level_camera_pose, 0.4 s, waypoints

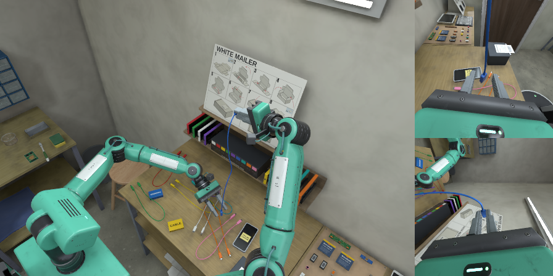R 98 574 716, -60 29 75, -31 -94 12, 11. L 47 1085 682, 55 50 -67, -80 6 -60, 40. Base. Camera 1256, -1 69 72, 100 1 0
R524644429440529575469406512011 L512771421555550433420506440040 B500500500

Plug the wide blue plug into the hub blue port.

R524643429440529575469406512000
